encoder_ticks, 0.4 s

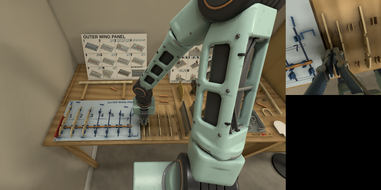R joints 8 29 34 137 -42 24 62, 325 125 892, 0 0 -100, 1 -100 0, 3. Torso joints 406. Base. Head -1 52. Camera -4 134 1536, 62 -1 -78, -1 -100 0
2141,2376,2439,3612,1566,2322,2756,3,406,0,0,2048,2042,2634

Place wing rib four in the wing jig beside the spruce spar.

2215,2317,2531,3605,1665,2386,2674,0,406,0,0,2048,2042,2634
